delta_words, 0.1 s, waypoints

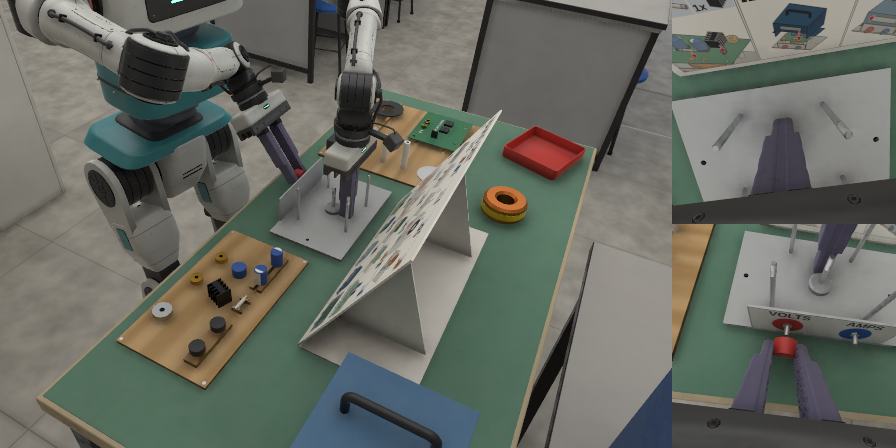R -51 659 927, 51 81 -27, -47 0 -88, 24. L 57 671 825, 0 100 0, -47 0 -88, 0. Base. Camera 686, 3 65 76, 100 -5 0

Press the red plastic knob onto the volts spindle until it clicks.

R right 11 down 1 near 7 tipaway 0 close 24 L down 20 tipaway 0 open 1 B500500500
